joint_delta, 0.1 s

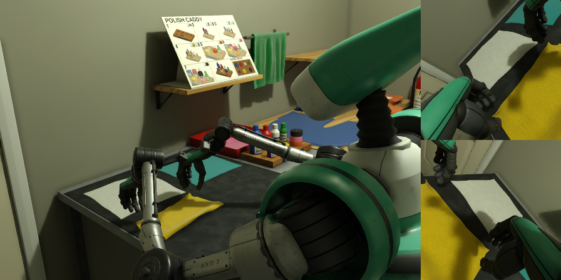R joints 73 23 -45 80 44 -75 15, 681 -91 857, 2 0 -100, 93 37 2, 32, tips 15 23 124, 21 70 125, 4 70 125, -13 71 122, -27 73 110. L joints 67 24 -40 86 36 -80 21, 668 110 856, 3 -1 -100, -97 25 -3, 32, tips 15 -23 124, 21 -70 125, 4 -70 125, -13 -71 121, -28 -73 109. Torso joints 160. Base. Camera -153 670 1365, 67 -68 -30, -72 -69 -3

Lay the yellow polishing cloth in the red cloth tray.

R493507501516500502501501t500500500i500500500m500500500r500500500l500500500 L495503500511499496505499t500500500i500500500m500500500r500500500l500500500 B500500500
